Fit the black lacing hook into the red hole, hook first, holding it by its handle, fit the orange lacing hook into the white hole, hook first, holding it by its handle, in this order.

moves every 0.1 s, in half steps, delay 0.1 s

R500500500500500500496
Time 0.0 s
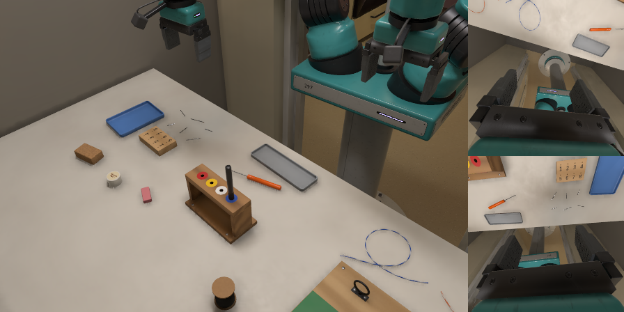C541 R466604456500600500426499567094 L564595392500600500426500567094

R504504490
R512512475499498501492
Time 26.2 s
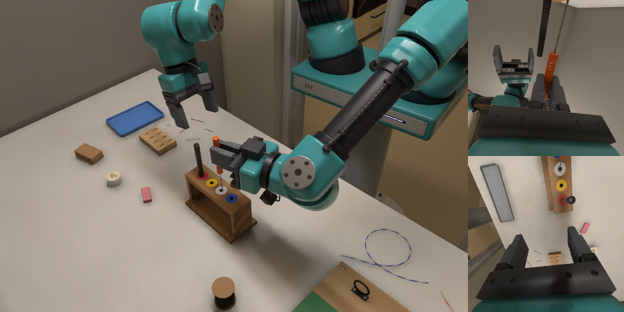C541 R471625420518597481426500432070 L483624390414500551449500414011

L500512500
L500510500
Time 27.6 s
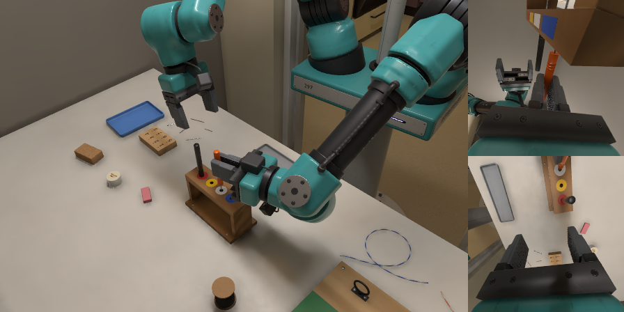C541 R471625420518597481426500432070 L482633390414500551449500414011

L500510500
L500510500
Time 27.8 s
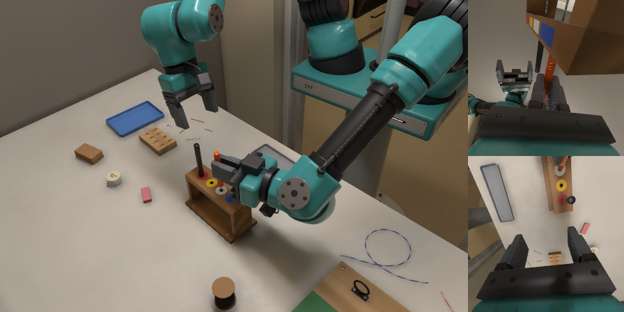C541 R471625420518597481426500432070 L482634390414500551449500414011

L499512499
L499512499
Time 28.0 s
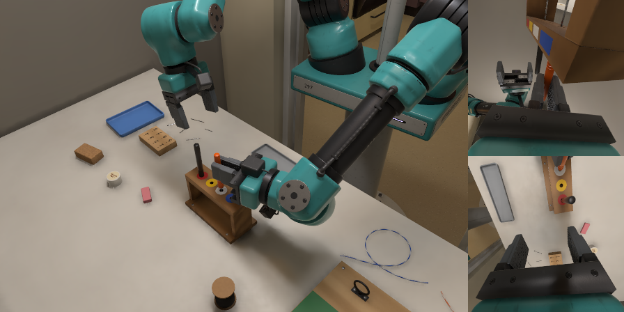C541 R471625420518597481426500432070 L482635390414500551449500414011

L499512501
L501510501
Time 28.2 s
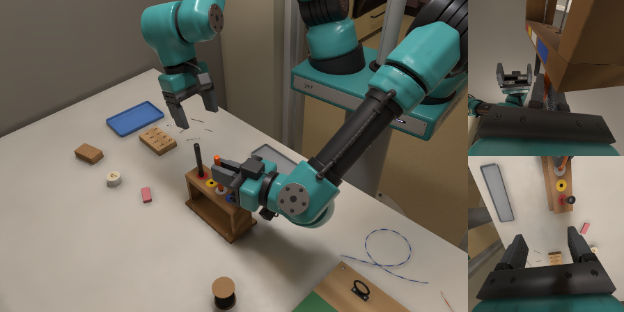C541 R471625420518597481426500432070 L482636390414500551449500414011

L500510500
L500510500
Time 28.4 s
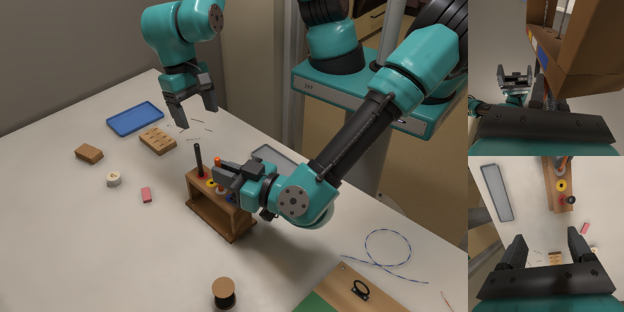C541 R471625420518597481426500432070 L482637390414500551449500414011

L500500500
hold
hold
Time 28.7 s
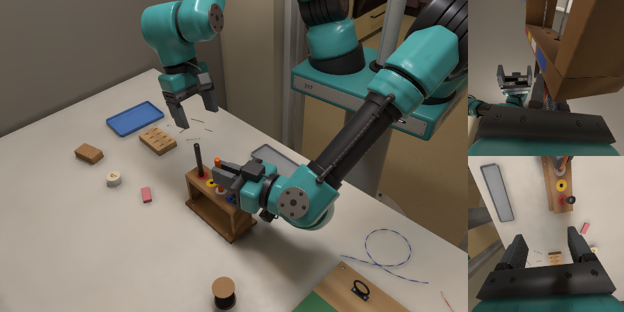C541 R471625420518597481426500432070 L482637390414500551449500414011

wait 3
L500500500500500500525
hold
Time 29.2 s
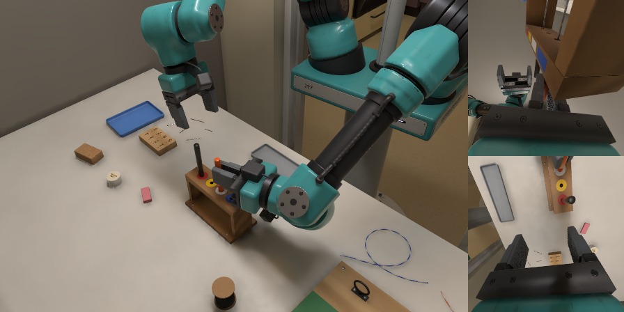C541 R471625420518597481426500432070 L482637390414500551449500414012

hold
hold
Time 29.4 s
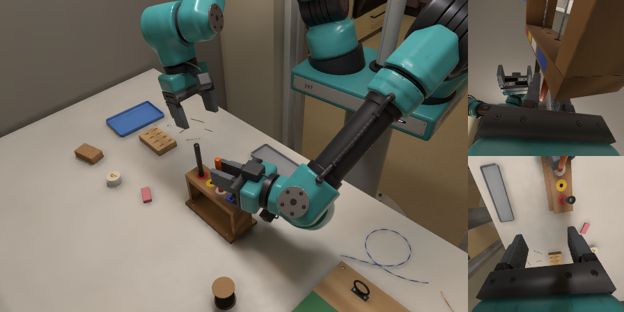C541 R471625420518597481426500432070 L482637390414500551449500414030

hold
hold
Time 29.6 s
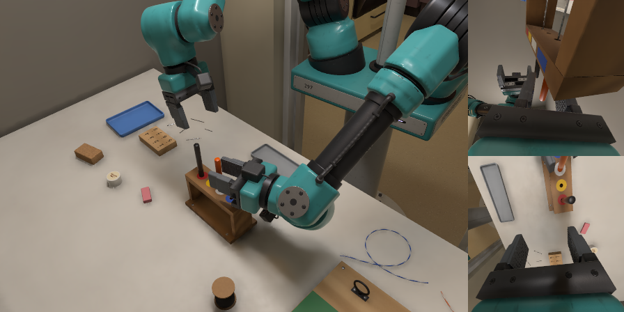C541 R471625420518597481426500432070 L482637390414500551449500414036

hold
R499498504 L504500498
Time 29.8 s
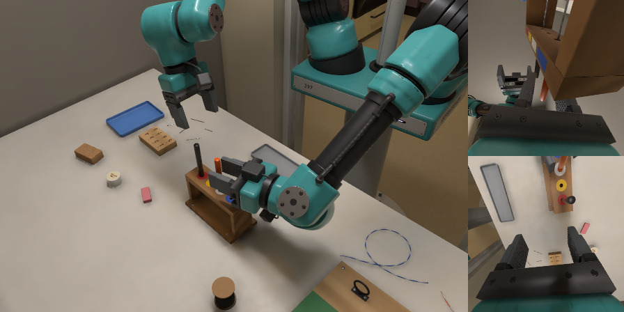C541 R471625420518597481426500432070 L482637390414500551449500414036

R496496510 L511500494500500500507
R491490519 L526494486
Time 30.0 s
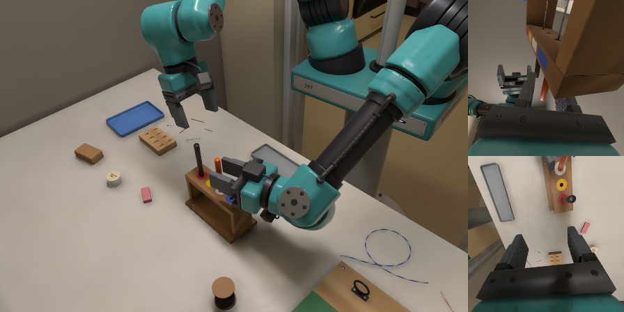C541 R471625421518597481426500432070 L483637389414500551449500414036

R487486526 L544486478500500500524
R483482533 L555472475
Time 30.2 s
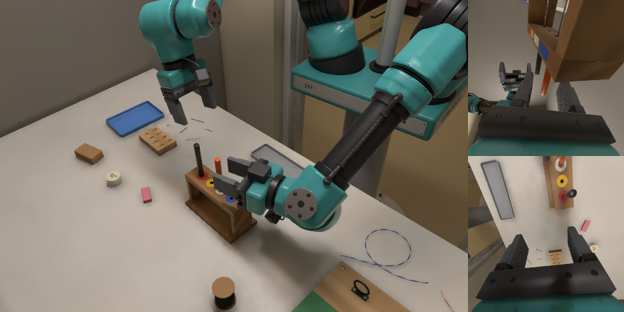C541 R470623424518597481426500432070 L488636387414500551449500414052

R482482538 L558458477500500500519
R482482538 L553456483
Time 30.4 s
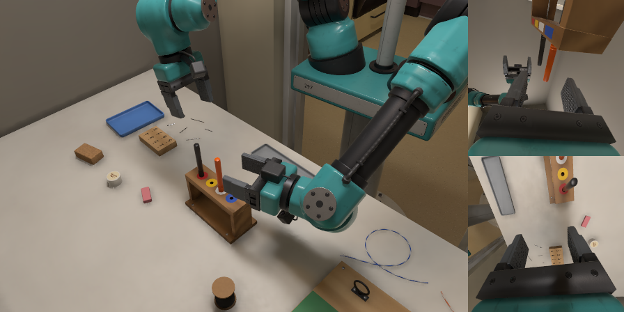C541 R468621428518597481426500432070 L494631385414500551449500414069

R483480536 L543464485
R487486529 L525478493
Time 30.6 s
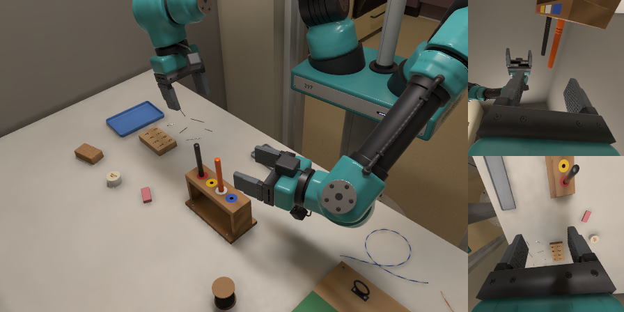C541 R466619432518597481426500432070 L499628383414500551449500414071

R492490517 L511488497
R496496507
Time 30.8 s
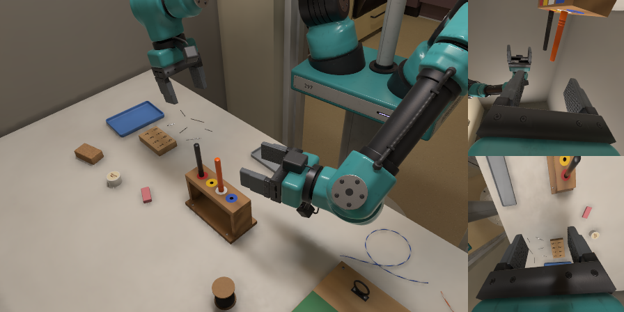C541 R465618434518597481426500432070 L500626383414500551449500414071

R497498506
hold
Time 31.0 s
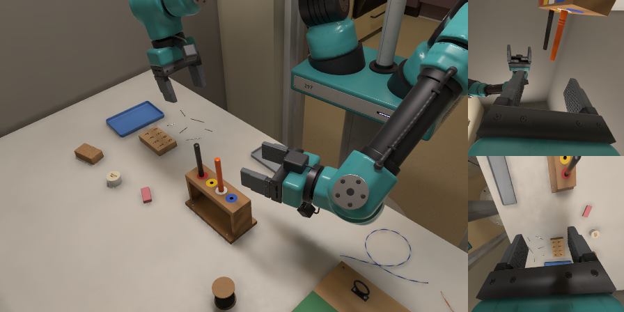C541 R465618435518597481426500432070 L500626382414500551449500414071

hold
hold
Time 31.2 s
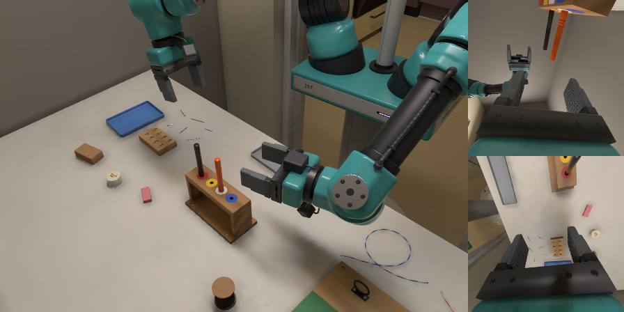C541 R465618435518597481426500432070 L500626382414500551449500414071

hold
hold
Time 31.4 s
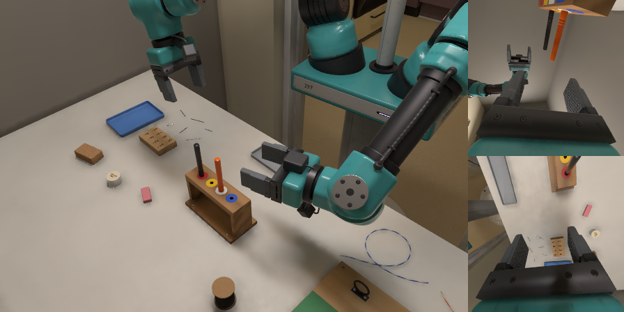C541 R465618435518597481426500432070 L500626382414500551449500414071

hold
hold
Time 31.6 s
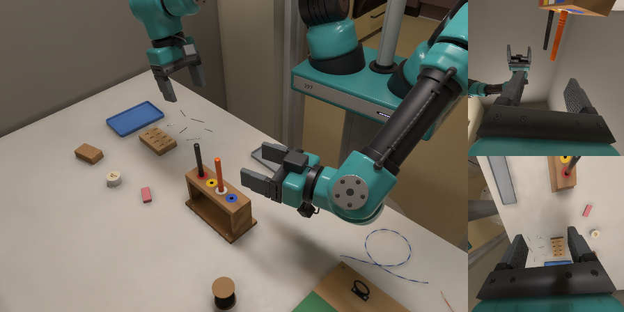C541 R465618435518597481426500432070 L500626382414500551449500414071

hold
hold
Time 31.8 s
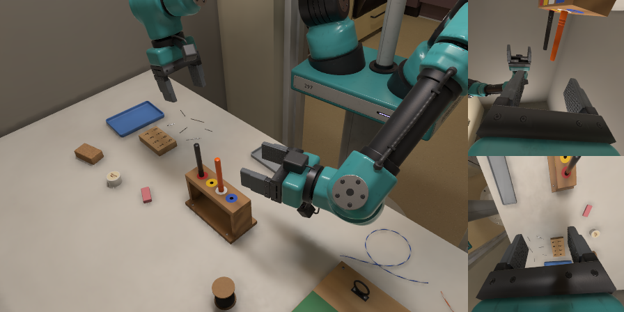C541 R465618435518597481426500432070 L500626382414500551449500414071

done
